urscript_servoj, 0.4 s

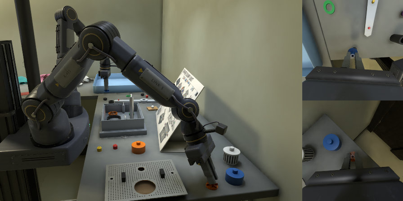R joints 15 41 -11 81 -39 29 45, 589 -469 30, 35 -29 -89, -64 -77 0, 13. L joints 47 2 0 116 -19 48 -45, 256 466 88, 0 1 -100, -15 -99 -1, 14. Torso joints 494. Base. Camera 310 -995 451, 16 94 -30, 99 -17 1
servoj([0.2653, 0.7152, -0.1862, 1.4152, -0.6739, 0.5041, 0.7770]) # right
rq_move(225) # right
servoj([0.8211, 0.0358, -0.0035, 2.0282, -0.3247, 0.8392, -0.7885]) # left
rq_move(223) # left
set_torso([0.494])
set_base([0.000, 0.000, 0.0000])

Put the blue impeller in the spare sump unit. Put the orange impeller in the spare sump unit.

servoj([0.2655, 0.7157, -0.1856, 1.4143, -0.6734, 0.5046, 0.7764]) # right
rq_move(254) # right
servoj([0.6178, -0.0991, 0.1872, 2.2682, -0.4021, 0.8669, -0.5568]) # left
rq_move(255) # left
set_base([0.000, 0.000, 0.0002])
